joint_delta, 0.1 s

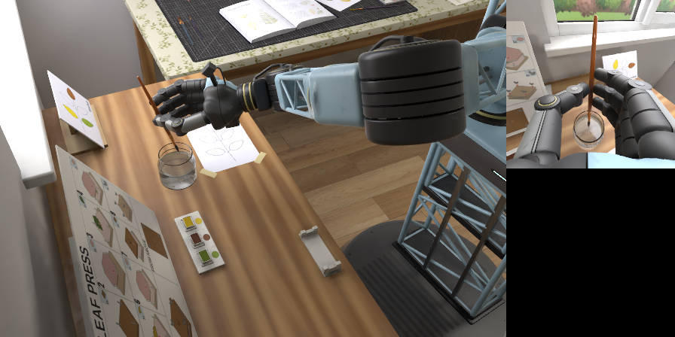R joints -22 67 -63 138 -5 -70 148, 633 -374 197, 80 -53 -29, -55 -83 0, 4, tips 0 -13 175, 30 14 178, 0 14 178, -30 14 178. Torso joints 523. Camera 925 460 910, -37 -60 -71, -85 52 1

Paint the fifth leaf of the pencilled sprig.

R472461471501440529502496t500509496i500494498m500493497r500493497
